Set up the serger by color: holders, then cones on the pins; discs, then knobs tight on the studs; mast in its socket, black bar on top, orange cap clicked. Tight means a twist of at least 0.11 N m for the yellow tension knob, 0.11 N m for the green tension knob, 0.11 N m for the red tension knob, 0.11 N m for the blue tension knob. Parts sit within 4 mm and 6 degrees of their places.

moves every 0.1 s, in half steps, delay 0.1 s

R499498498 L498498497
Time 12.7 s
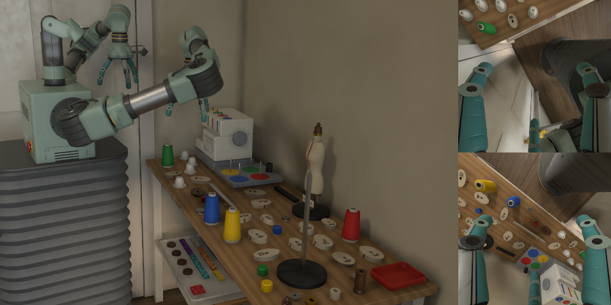C517 R474586635500600500451500587142t500418647i571541647m429541647e484547568 L402572695500600500549500413142t500582647i571459647m429459647e356539740

Le495492496
Le483480491
Le472468484
Le464460479
Le462456476
L499496498e463456473
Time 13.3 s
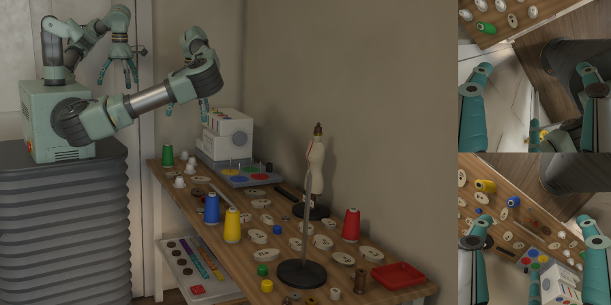C517 R474586635500600500451500587142t500418647i571541647m429541647e484547568 L402572695500600500549500413142t500582647i571459647m429459647e350534738

Le464454471
Le465454469
Le465452465
Le472458468
R498498497
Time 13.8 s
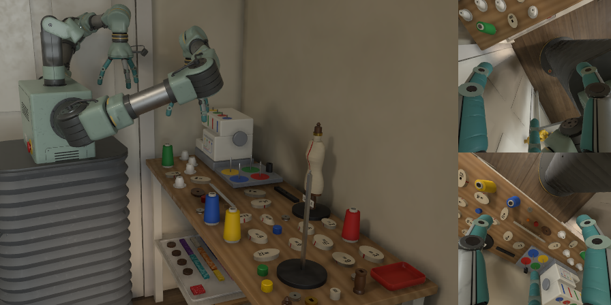C517 R474586635500600500451500587142t500418647i571541647m429541647e484547568 L402571695500600500549500413142t500582647i571459647m429459647e343525731

hold
hold
hold
hold
R499494471500478500500 L514520508500502500500t500492500i493504500m507504500e522520517
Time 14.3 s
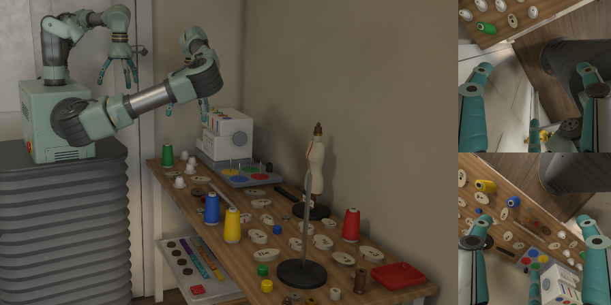C517 R474586635500600500451500587142t500418647i571541647m429541647e484547568 L402572695500600500549500413142t500582647i571459647m429459647e342523730

R500490442500456500500 L530544519500506500500t500488500i489506500m510506500e537534527
R500486407500428500500 L551574535500510500500t500489500i490506500m510506500
R503484384500410500500 L566594544502512499500t500491500i491505500m509505500
R502484371500400500500 L574604549502514499500t500494500i490506500m510506500
R500482365500394500500 L577610550502514499500t500495500i490506500m510506500
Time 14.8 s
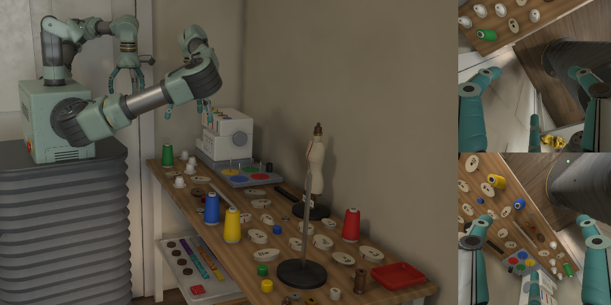C517 R474584619500600500419500559142t500418647i571541647m429541647e482545552 L411585702500600500544500410115t500566647i556468647m444468647e350531736

R500482365500394500500 L576610552500514500500t500495500i491505500m509505500
R499482366500392500500 L576610552500514500500t500493500i490506500m510506500
R500482365500392500500 L577610554500514500500t500492500i490506500m510506500
R500482365500392500500 L576610552502514499500t500492500i490506500m510506500
R501482366499392498500 L576610552501514497500t500492500i490506500m510506500
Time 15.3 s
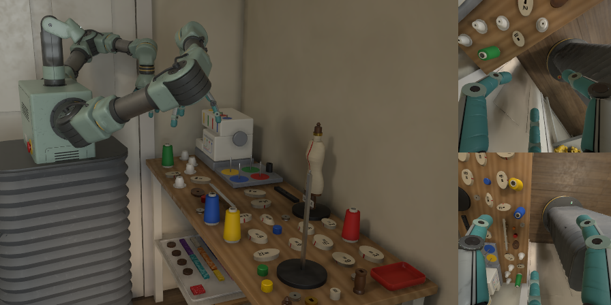C517 R475581594500600501400500492142t500418647i571541647m429541647e474545527 L426606712499600500535500406085t500556647i541476647m459476647e362541740

R501482366499392498500 L576610552501514497500t500492500i496502500m505503500
R500482367497392499500 L577610554501514497500t500492500i495503500m505503500e572556503
R500482367497392499500 L575610555502514499500t500489500m504502500
R499482370498396501500 L574608553502514499500t500499499i498501499m502501499
R499482374500398500500 L570604551502512499500t500491498i486508496m514508496
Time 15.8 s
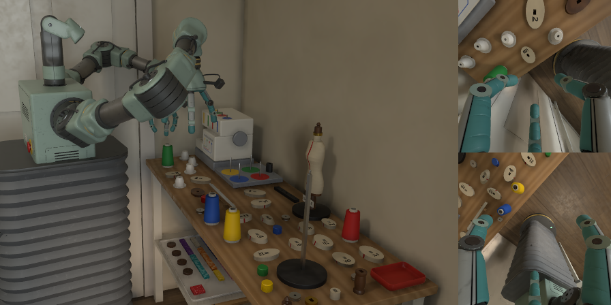C517 R476578568500600500429500429142t500418647i571541647m429541647e461549505 L442628723499600500526500403065t500543647i534480647m466481647e376552741

R499484389500408500500 L570604551501512497500t500495500i499501500m501500500
R499486405500420500500 L572606550501514497500t500488498i488507497m512507497
R498490434497442499500 L574608553499514498500t500499501i505497502m494497502
R498492462 L574608553500514500500i505497501m495497501
L568598550500512500500t500503501
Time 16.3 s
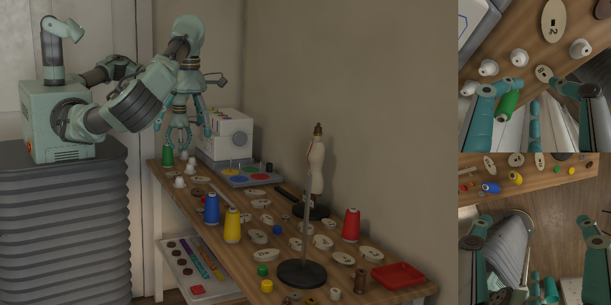C517 R476576550500600501471501404142t500418647i571541647m429541647e451552495 L456648733499600500518500402054t500537646i529483646m471483646e390566739

L558584542502510499500
L538556528501508497500
L520530514
hold
hold
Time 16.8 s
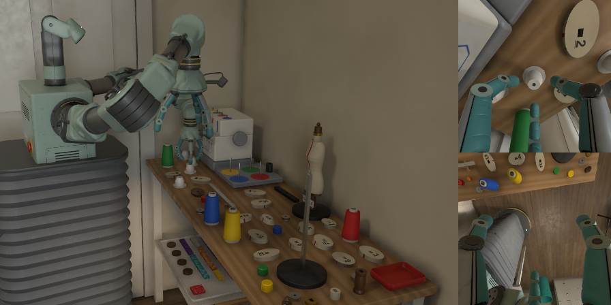C517 R476576550500600500473500404142t500418647i571541647m429541647e450552495 L464660738500600500513500401059t500538647i533481646m468481646e398576735

hold
hold
hold
hold
R496496500 L496496500
R495494499 L494494501
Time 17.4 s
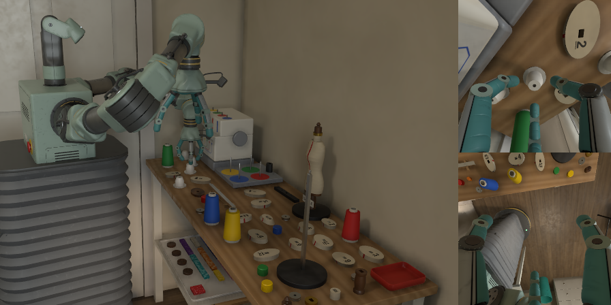C517 R476576550500600500473500404142t500418647i571541647m429541647e450552495 L464660738500600500512500401059t500538647i533481646m468481646e398576735

hold
R495494499
hold
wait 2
L497514502
L497532502
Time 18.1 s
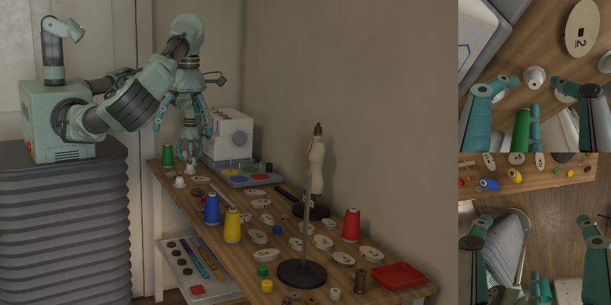C517 R476576550500600500473500404142t500418647i571541647m429541647e450552495 L464660738500600500513500401059t500538647i533481646m468481646e398576735

L497548502
L497554502
L496548500
L496538500
L496522500
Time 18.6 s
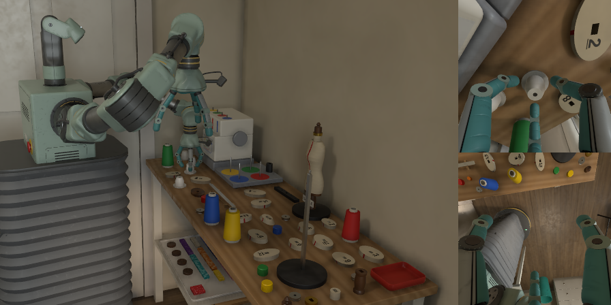C517 R476576550500600500473500404142t500418647i571541647m429541647e450552495 L464669739500600500513500401059t500538647i533481646m468481646e399582734

hold
L497502499
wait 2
Lt500495500i496502500m504502500
hold
Lt500495500i496502500m504502500
